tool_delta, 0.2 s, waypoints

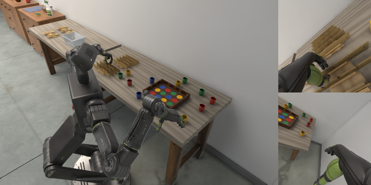R 143 719 650, 0 100 0, 93 0 38, 96, tips 15 -12 123, 21 106 124, 4 106 125, -13 107 122, -28 104 102. L -307 963 1717, 0 100 -1, -74 0 -67, 21, tips 15 -28 124, 24 -65 125, 7 -64 125, -10 -40 66, -22 -39 60. Base. Camera 1012, 0 62 79, 100 0 0

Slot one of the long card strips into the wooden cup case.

R500500500 L501500508500500500492t500496500i500505500m500505500r500500500l500500500 B500500500
